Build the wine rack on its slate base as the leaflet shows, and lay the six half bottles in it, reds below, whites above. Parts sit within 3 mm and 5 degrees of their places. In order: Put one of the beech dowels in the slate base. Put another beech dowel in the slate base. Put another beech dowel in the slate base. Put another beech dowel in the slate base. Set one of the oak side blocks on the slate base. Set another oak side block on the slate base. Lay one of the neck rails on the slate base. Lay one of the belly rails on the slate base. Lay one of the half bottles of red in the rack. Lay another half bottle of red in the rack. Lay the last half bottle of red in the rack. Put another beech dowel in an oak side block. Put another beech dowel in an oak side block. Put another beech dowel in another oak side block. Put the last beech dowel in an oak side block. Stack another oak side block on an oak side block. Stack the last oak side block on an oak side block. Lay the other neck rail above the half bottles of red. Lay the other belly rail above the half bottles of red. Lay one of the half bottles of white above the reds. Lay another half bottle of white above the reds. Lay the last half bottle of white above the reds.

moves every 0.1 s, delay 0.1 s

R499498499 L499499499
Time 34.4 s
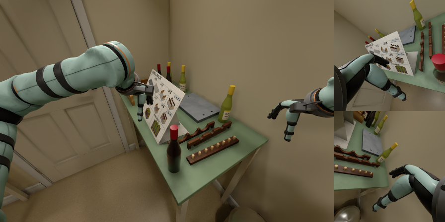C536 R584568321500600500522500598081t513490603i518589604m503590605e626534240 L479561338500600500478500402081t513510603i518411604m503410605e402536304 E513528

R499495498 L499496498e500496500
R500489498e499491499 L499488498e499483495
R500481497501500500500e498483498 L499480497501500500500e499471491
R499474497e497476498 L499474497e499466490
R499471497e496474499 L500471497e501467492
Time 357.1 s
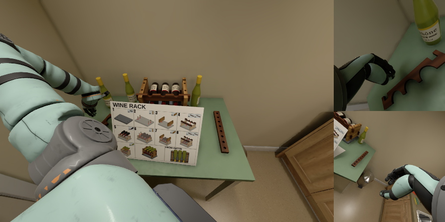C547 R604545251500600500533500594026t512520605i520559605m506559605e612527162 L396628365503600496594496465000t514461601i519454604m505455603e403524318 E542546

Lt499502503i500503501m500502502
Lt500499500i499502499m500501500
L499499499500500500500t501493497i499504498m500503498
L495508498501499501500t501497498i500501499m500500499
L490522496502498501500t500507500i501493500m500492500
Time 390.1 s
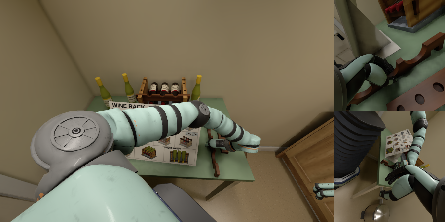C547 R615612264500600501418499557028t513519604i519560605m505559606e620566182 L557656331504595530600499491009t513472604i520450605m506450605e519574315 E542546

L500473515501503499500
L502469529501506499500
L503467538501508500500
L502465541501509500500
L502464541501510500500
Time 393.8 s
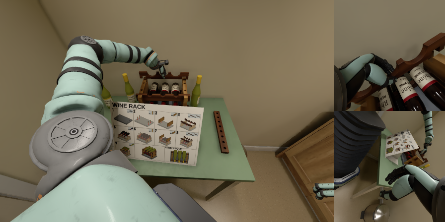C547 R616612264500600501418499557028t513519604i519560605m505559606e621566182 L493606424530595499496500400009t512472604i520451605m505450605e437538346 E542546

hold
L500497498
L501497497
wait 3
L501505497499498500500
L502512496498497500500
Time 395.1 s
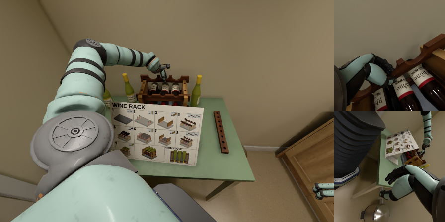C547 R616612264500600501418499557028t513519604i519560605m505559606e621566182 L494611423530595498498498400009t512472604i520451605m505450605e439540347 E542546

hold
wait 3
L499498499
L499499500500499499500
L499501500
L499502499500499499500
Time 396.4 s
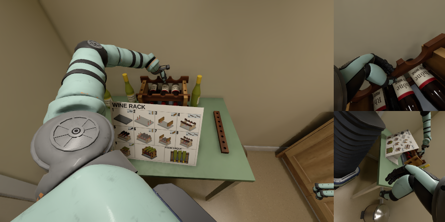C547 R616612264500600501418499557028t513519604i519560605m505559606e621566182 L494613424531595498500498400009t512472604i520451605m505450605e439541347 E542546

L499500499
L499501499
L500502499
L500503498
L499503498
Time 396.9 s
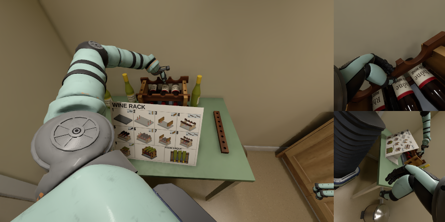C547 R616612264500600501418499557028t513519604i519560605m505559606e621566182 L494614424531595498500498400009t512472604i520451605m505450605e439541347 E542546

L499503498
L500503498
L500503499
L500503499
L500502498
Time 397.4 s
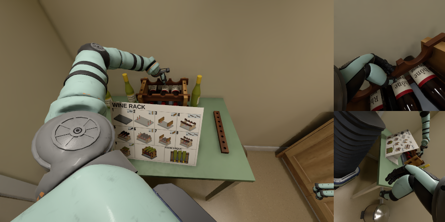C547 R616612264500600501418499557028t513519604i519560605m505559606e621566182 L494617424531595498500498400009t512472604i520451605m505450605e440543347 E542546

L499502498
L499502498
hold
hold
L500500499t502488496i498506498m500506498
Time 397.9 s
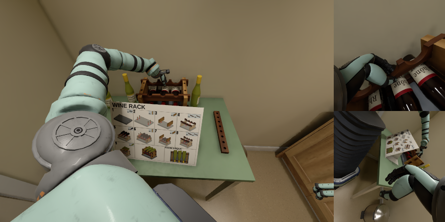C547 R616612264500600501418499557028t513519604i519560605m505559606e621566182 L494619423531595498500498400009t512472604i520450605m505450605e440544347 E542546

Lt501496499i499502499m500502499
Lt500501500i500499500m500499500
L500499498t500501500i501499500m500499500
L500498498t500502500i500498500m500498500
L499496499t500503500i500498500m500498500
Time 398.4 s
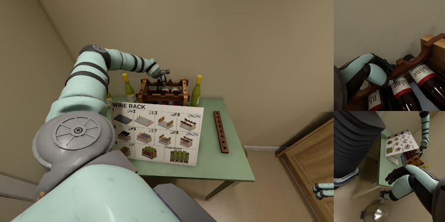C547 R616612264500600501418499557028t513519604i519560605m505559606e621566182 L494619424531595498500498400013t512473604i520449605m506448606e440544348 E542546

L498488499t500506500i500494500m500494500
L496478498t500510500i500489500m500490500
L492468497500500499500t500515500i500485500m500485500
L485461496501499496500t501517500i500483500m500483500
L473461493501497491500t501519500i500482500m500482500
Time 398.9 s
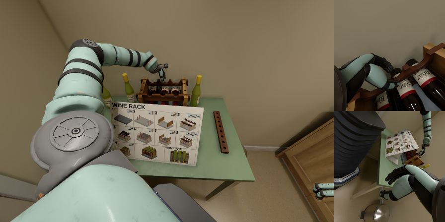C547 R615612264500600501418499557028t513519604i519560605m505559606e621566182 L491609423532595498500498400038t512486605i520436605m506435606e436540346 E542546

L462465491500495487500t500517500i500484500m500484500
L457468494499493485500t500511500
L455471499499493485500
L454474505499492486500
L454477507498490487500
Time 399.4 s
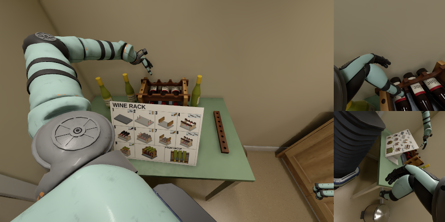C547 R616612264500600501418499557028t513519604i519560605m505560606e622566182 L471591422554584504511497401075t513505605i520417606m506417606e418533335 E542546

L453484501498488489500
L451491492499487491500
L455499478500487494500
L459506467500487496500
L463510463501488497500
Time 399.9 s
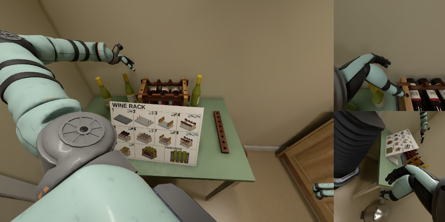C547 R616612264500600501418499557028t513519604i519560605m505559606e621566182 L446587418565574517533492406076t513505605i520417606m506417606e407528323 E542546

L467512463502490498500e487485473
L475512470501492498500e496483482
L483510479501494498500e507480495
L487509483501495499500e511481500
L486510484501495500500e508487500
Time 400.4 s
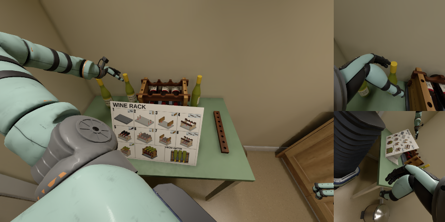C547 R616612264500600501418499557028t513519604i519560605m505559606e622566183 L431593403564570530548493413076t513505605i520417606m506417606e403519312 E542546

L478515481502493499500e504494499
L467521477503490498500
L461526480504489497500
L460530486505488497500
L461533494505488497500
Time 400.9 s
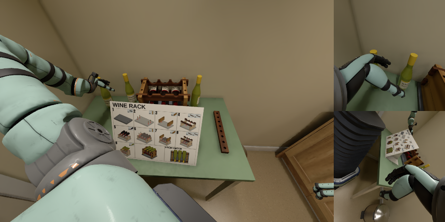C547 R616612264500600501418499557028t513519604i519560605m505559606e621566183 L415604394561566545562496422076t513505605i520417606m506417606e404516313 E542546

L461533500505488497500
L463532505506488497500
L465531507506489497500
L469527508505490498500
L475522508504491498500
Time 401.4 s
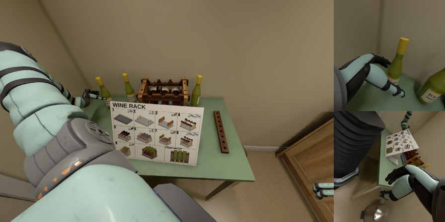C547 R616612264500600501418499557028t513519604i519560605m505559606e622566182 L394622396554557562576499436076t513505605i520417606m506417606e404533322 E542546

L481517507503493498500
L486512505502495499500
L492506503502496500500
L497501501501498500500
hold
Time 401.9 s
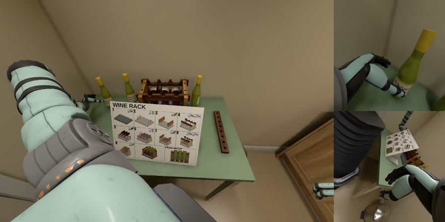C547 R616612264500600501418499557028t513519604i519560605m505559606e622566182 L386630400549552570582499443076t513505605i520417606m506417606e404545326 E542546

hold
hold
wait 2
L506504509
L512510518501500500500
L514512521
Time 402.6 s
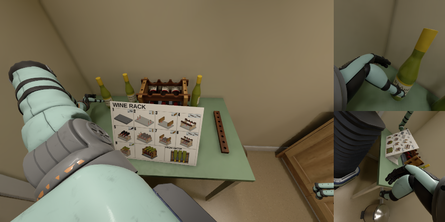C547 R616612264500600501418499557028t513519604i519560605m505559606e622566183 L387631402549552570582499443076t513505605i520417606m506417606e405547327 E542546

L514512519
L511509514500500500500
L508505510
L504502504
hold
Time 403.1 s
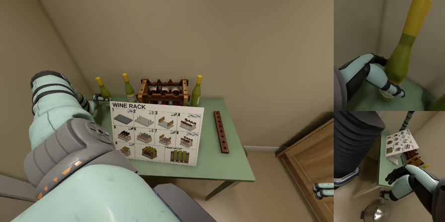C547 R616612264500600501418499557028t513519604i519560605m505559606e622566182 L393637411549552570582499443076t513505605i520417606m506417606e408556330 E542546

hold
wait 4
Lt500496500i500504500m500504500
hold
Li500504500
Lt500497500i500504500m500504500
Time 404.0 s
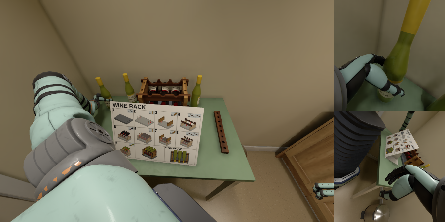C547 R616612264500600501418499557028t513519604i519560605m505559606e622566182 L394638412549552570582499443070t513502605i520420606m506419606e408556331 E542546

Lt500497500i500504500m500504500
Lt500497500i500504500m500504500
Lt500497500i500504500m500505500
Lt500497500i500504500m500505500
Lt500497500i500499500m500500499
Lt500497500
Lt500497500m500499500
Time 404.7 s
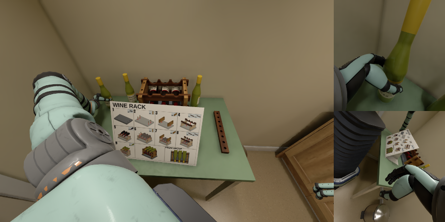C547 R616612264500600501418500557028t513519604i519560605m505559606e622566182 L394638412549552570582499443058t513495605i520425606m506425605e409556330 E542546

Lt500497500
Lt500497500
Lt500497500
L500498499
Lt500496500i499502500m500503500
Lt501484498i499508500m499509499
Lt502473495i499514500m499514498
L501492498500500499500t502471493i499514499m499515497
L503482497500499498500t502470493i499516499m500517497
L509473497499496495500
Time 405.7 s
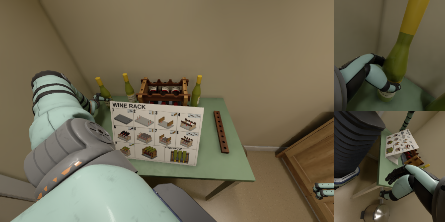C547 R616612264500600501418500557028t513519604i519560605m505559606e622566182 L394636411549552570582498443052t511490604i519426606m505425605e408555330 E542546

L517468493497492491500t505470493
L523466490496490488500
L527466491496489486500
L528468493496489486500
L527469493496489486500
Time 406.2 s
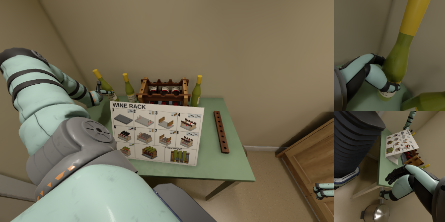C547 R616612264500600501418499557028t513519604i519560605m505559606e622566182 L405621408546547575589478460051t510490605i520427606m505425605e406538326 E542546

L527469494495489486500
L527469495495489486500t507470493
L528470496495489486500
L528471497496489486500
L528472498496489486500
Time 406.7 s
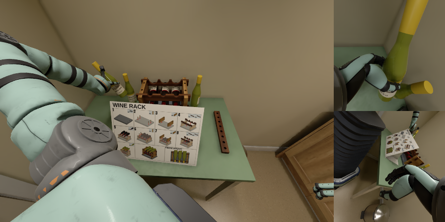C547 R616612264500600501418500557028t513519604i519560605m505559606e622566182 L419606406540543581586452483051t512490605i520426606m505426605e404526319 E542546

L528473499495489486500
L527473500495488487500
L527474500495488487500
L527476500495488487500
L527476501495488486500
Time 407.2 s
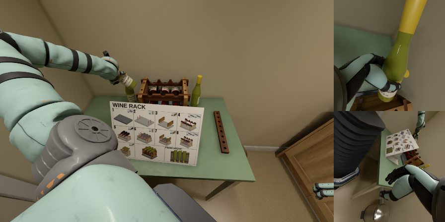C547 R616612264500600501418500557028t513519604i519560605m505559606e622566182 L433594407532542585573431507051t513490605i520426606m505425605e404523318 E542546

L526477502496488486500
L524478502496488487500
L523479502496488487500
L522480501496488487500t503471493i499517499
L521481501496488487500
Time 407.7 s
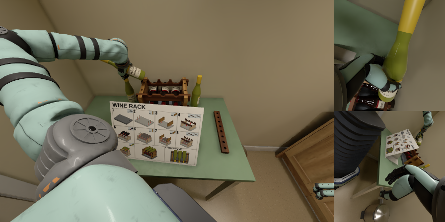C547 R616612264500600501418500557028t513519604i519560605m505559606e621566182 L446584409522543588549417528051t514489605i520426606m505425605e407525321 E542546

L520482501495487487500
L518483500495487488500
L517485500496488488500
L517486499496488487500t501471493
L516486499496487487500
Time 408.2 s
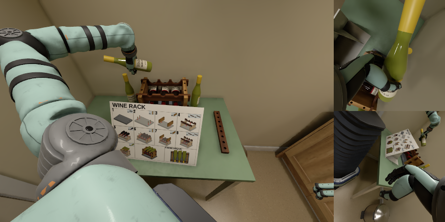C547 R616612264500600501418500557028t513519604i519560605m505559606e621566182 L456577410512547587519413545051t514489605i520426606m505425605e410529327 E542546

L514487498496487487500
L513489498496488487500
L512490498496488488500e507499506
L512492497496488488500
L511492496496488487500
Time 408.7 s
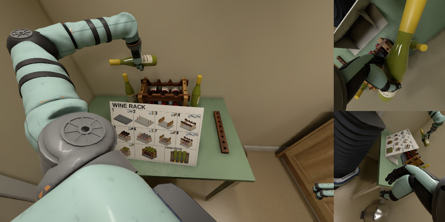C547 R616612264500600501418500557028t513519604i519560605m505559606e621566182 L463573410503553585486416553051t513489605i520426606m506425605e414530331 E542546

L510494496496487487500
L510496497495487487500
L510497497495488487500
L510499497496488488500
L510500497496488487500
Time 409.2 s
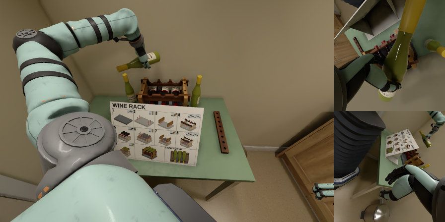C547 R616613264500600501418500557028t513519604i519560605m505559606e621566182 L469573410497561579454429553051t514489605i520426606m506425605e416531333 E542546

L510502497495488487500
L511503498495488487500
L512505498495488487500
L512507499495488487500
L512509500495488487500t500471493
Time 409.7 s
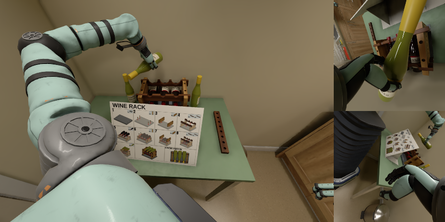C547 R616613264500600501418500557028t513519604i519560605m505559606e621566182 L475577410495570572427449545051t514489605i520426606m506425605e417532334 E542546

L513510500495488487500
L513511501494488488500
L515512502494489488500
L516514502495488487500
L516515503495488487500
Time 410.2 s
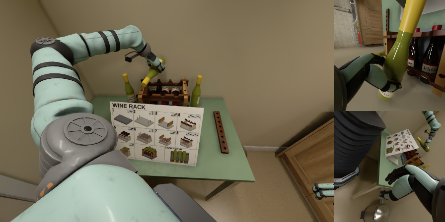C547 R616613264500600501418500557028t513519604i519560605m505559606e621566182 L483586412497578562408473530052t514489605i520426606m506425605e419536336 E542546

L516515503495489488500
L516515503495489488500t499471493
L514514503496490489500e509508507
L512511502497492491500
L509508501497494494500
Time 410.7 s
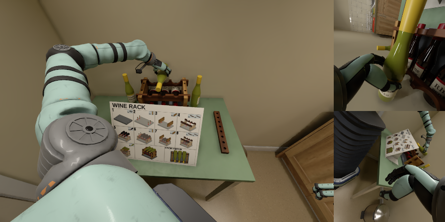C547 R616613264500600501418500557028t513519604i519560605m505559606e621566181 L491596415503584554401496511051t514490605i520426606m506425605e422541339 E542546

L505507499498496497500
L502504498500498498500
hold
hold
hold
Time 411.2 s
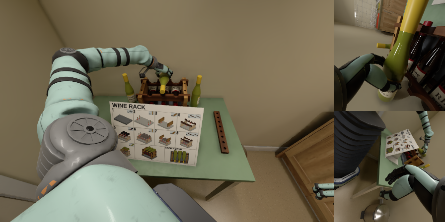C547 R616612264500600501418500557028t513519604i519560605m505559606e621566181 L493600416504585552400501506051t514490605i520426606m506425605e424544341 E542546

L501496498
hold
hold
hold
hold
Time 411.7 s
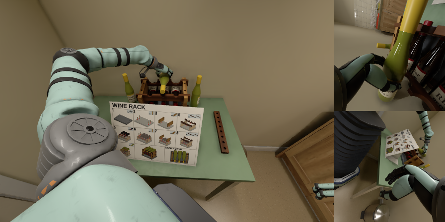C547 R616613264500600501418499557028t513519604i519560605m505559606e621566181 L493600416504585552400501506051t514490605i520426606m506425605e424544341 E542546

hold
L499495497
hold
L500495497
hold
Lt498471493
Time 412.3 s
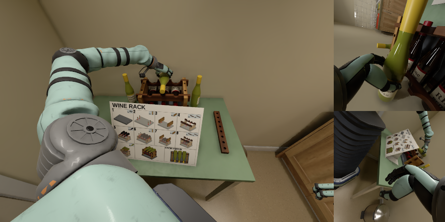C547 R616612264500600501418500557028t513519604i519560605m505559606e621566181 L493600416504585552400501506051t514490605i520426606m506425605e424544341 E542546

hold
L500500497
L499508496501500500500
L498514496502500500500
L499515497
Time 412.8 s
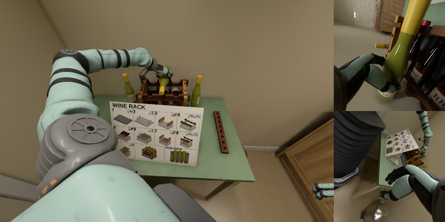C547 R616612264500600501418499557028t513519604i519560605m505559606e621566182 L493603415504585553400501506051t511490605i520426606m506425605e424545341 E542546

L500514497t502471493
L500511497
L500506497
L500500497
hold
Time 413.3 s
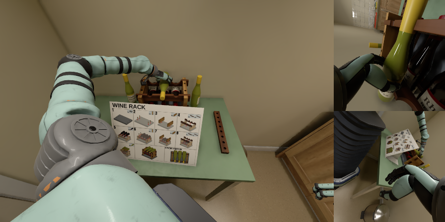C547 R616612264500600501418500557028t513519604i519560605m505559606e621566181 L493611415504584554400501506051t513490605i520426606m506426605e424549341 E542546

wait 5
L500498498t500484498i499508500m500509499
Lt501500500i500501500m500501500
L500497498t500501500i500499500m500499500
L500495498t500501500i500498500m500498500
L500487496t500501500i500498500m500498500
L499478494t500501500i500497500m500497500
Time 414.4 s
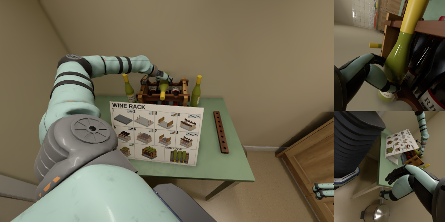C547 R616613264500600501418499557028t513519604i519560605m505559606e621566182 L493610415504584554400501506057t513493605i520424606m506424606e424549341 E542546

L497471493498497499500t500507500i500495500m500496500
L496469493495494497500t500506500i500497500m500498500
L494476496493490495500t500504500i500499500m500501500
L492486500491487494500i500502500
L490491503490486493500i500503500
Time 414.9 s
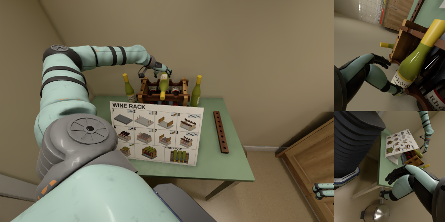C547 R616613264500600501418499557028t513519604i519560605m505559606e621566182 L491597413503588547400506494065t513499605i520421606m506422606e421541339 E542546

L490491503490486492500
L488491503490486492500
L487490503490486493500t500499500
L485489503490486493500
L484490503490486492500
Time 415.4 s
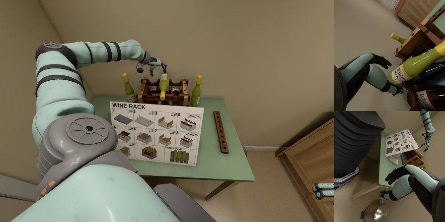C547 R616613264500600501418499557028t513519604i519560605m505559606e621566182 L485593415505595530408516465063t513498605i520423606m506423606e419539337 E542546

L482491504490486491500
L480491505490486491500
L478491505490487491500
L476492505490487491500
L475495505490487491500
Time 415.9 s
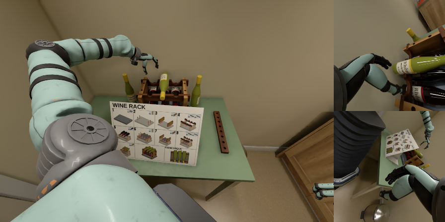C547 R616613264500600501418499557028t513519604i519560605m505559606e621566182 L474589417516598513424521439063t513498605i520423606m506423606e416537335 E542546

L474497505490487490500
L471500505491487490500
L470503505491488491500
L470506504491488490500
L469509504491487490500
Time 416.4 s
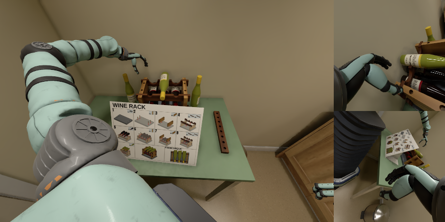C547 R616613264500600501418499557028t513519604i519560605m505559606e621566182 L459589420533594501445520419063t513498605i520423606m506423606e414537333 E542546

L468514502491486490500
L468517501492486490500
L468520500492485491500
L469523499493485491500
L471525497494485491500
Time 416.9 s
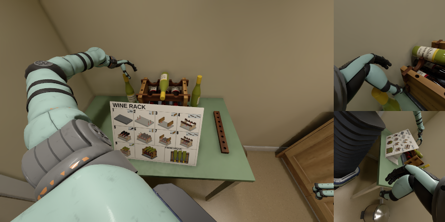C547 R616612264500600501418499557028t513519604i519560605m505559606e622566182 L443599422551586497472513405062t513498605i520423606m506423606e409549331 E542546

L472527496494484491500
L474528495495484492500e490524488
L476529493496484492500e489526486
L478529493497484492500e491526486
L480527493498484492500e492525487
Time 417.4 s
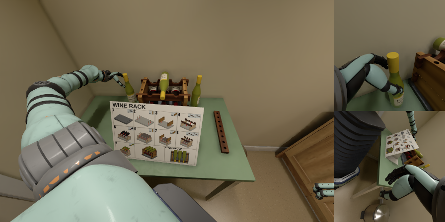C547 R616612264500600501418499557028t513519604i519560605m505559606e622566182 L428615420564576506503505400062t513498605i520423606m506423606e403562325 E542546

L483524493498486493500e494523487
L486520494498489494500e497520489
L490514495499492495500e499515492
L494510496500494497500e499511494
L497504497
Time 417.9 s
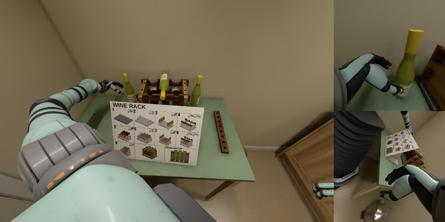C547 R616612264500600501418499557028t513519604i519560605m505559606e622566182 L421627418570569518525500403062t513498605i520423606m506423606e401574319 E542546

hold
L500497498500500500500
hold
L500498499
hold
